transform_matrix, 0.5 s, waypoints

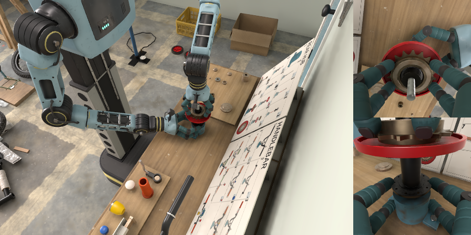R 432 -21 43, 81 56 -21, 57 -82 0, 47, tips 19 -32 131, 19 31 130, -19 30 131, -19 -31 131. L 440 -15 137, 1 -1 -100, -95 -30 0, 48, tips 19 32 131, 19 -32 131, -19 -33 131, -19 33 131. Base. Camera 706 -572 905, -33 51 -80, 88 48 -7
right matrix: 0.173 0.567 0.805 0.432 0.115 -0.824 0.555 -0.021 0.978 -0.003 -0.208 0.043; gripper: 0.047; thumb: 0.019 -0.032 0.131; index: 0.019 0.031 0.130; middle: -0.019 0.030 0.131; ring: -0.019 -0.031 0.131
left matrix: 0.298 -0.955 0.005 0.440 -0.955 -0.298 -0.006 -0.015 0.007 -0.003 -1.000 0.137; gripper: 0.048; thumb: 0.019 0.032 0.131; index: 0.019 -0.032 0.131; middle: -0.019 -0.033 0.131; ring: -0.019 0.033 0.131
base: 0.000 0.000 0.000

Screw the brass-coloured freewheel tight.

right matrix: 0.171 0.574 0.800 0.432 0.116 -0.819 0.563 -0.021 0.978 -0.003 -0.207 0.043; gripper: 0.032; thumb: 0.019 -0.010 0.125; index: 0.019 0.000 0.119; middle: -0.019 0.000 0.121; ring: -0.019 0.001 0.119
left matrix: 0.066 -0.998 -0.003 0.439 -0.998 -0.066 -0.001 -0.015 0.001 0.003 -1.000 0.135; gripper: 0.033; thumb: 0.019 0.013 0.126; index: 0.019 -0.002 0.122; middle: -0.019 -0.002 0.121; ring: -0.019 0.002 0.121
